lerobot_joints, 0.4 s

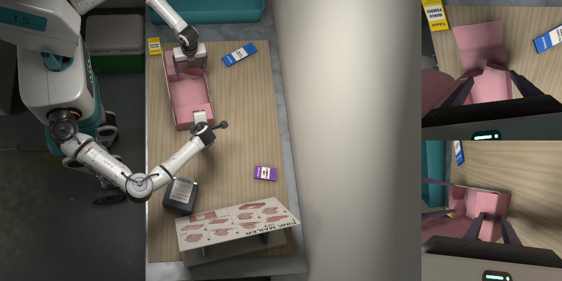R joints 85 50 -94 85 -59 62 25, 517 -154 91, 1 61 -79, -1 -79 -61, 47. L joints 109 12 -123 76 -64 68 143, 534 75 96, 3 -1 -100, 100 0 3, 107. Torso joints 397. Base. Camera 380 -797 1616, 11 33 -94, 98 -20 4
{"right_j1.pos": 85.0, "right_j2.pos": 50.1, "right_j3.pos": -94.5, "right_j4.pos": 85.2, "right_j5.pos": -58.8, "right_j6.pos": 61.9, "right_j7.pos": 25.1, "right_grip.pos": 37, "left_j1.pos": 109.3, "left_j2.pos": 12.4, "left_j3.pos": -122.7, "left_j4.pos": 75.7, "left_j5.pos": -64.0, "left_j6.pos": 67.9, "left_j7.pos": 142.8, "left_grip.pos": 84, "t1.pos": 397.2, "forward.pos": 0.0, "left.pos": 0.0, "turn_left.pos": 0.0}

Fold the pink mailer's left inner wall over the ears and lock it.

{"right_j1.pos": 96.8, "right_j2.pos": 36.0, "right_j3.pos": -106.4, "right_j4.pos": 86.1, "right_j5.pos": -74.6, "right_j6.pos": 69.2, "right_j7.pos": 47.2, "right_grip.pos": 29, "left_j1.pos": 107.5, "left_j2.pos": 12.3, "left_j3.pos": -123.1, "left_j4.pos": 75.8, "left_j5.pos": -64.0, "left_j6.pos": 67.4, "left_j7.pos": 142.7, "left_grip.pos": 84, "t1.pos": 395.7, "forward.pos": -0.1, "left.pos": -0.1, "turn_left.pos": 0.0}
